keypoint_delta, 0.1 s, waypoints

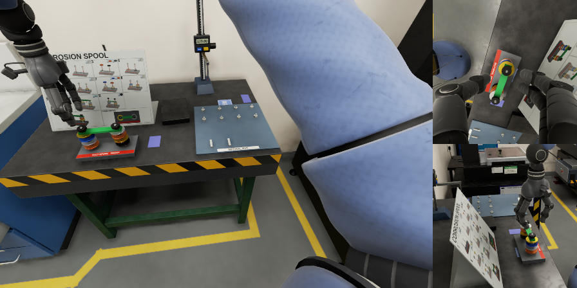R -454 350 510, 0 100 0, -40 0 92, 58, tips 0 -41 177, 15 40 178, -15 39 178. Base. Camera 531, 0 69 72, 100 0 0

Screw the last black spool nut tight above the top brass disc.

R513446467504499496499499504t500499500i500501500m500501500 B500500500
